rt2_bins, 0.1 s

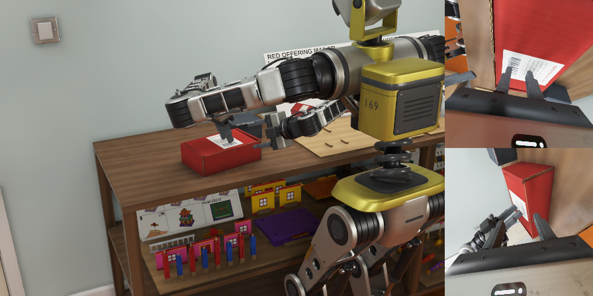R 397 138 116, 84 40 -36, -37 -5 -93, 60. L 486 195 92, 4 -34 -94, 99 11 0, 30. Base. Camera -946 897 718, 83 -40 -38, -45 -89 -4

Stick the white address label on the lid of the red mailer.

0 128 128 128 128 128 128 116 128 128 125 128 128 128 186 128 128 128
